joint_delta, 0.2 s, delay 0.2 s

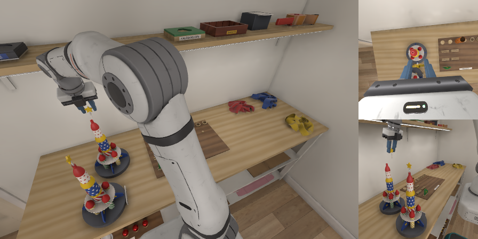R joints -28 18 88 -12 58 34, 599 245 1214, 34 -2 -94, -2 -100 1, 30. Torso joints 547. Camera 0 115 1586, 68 -31 -66, -42 -91 0

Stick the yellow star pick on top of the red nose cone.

R486515508494478521499
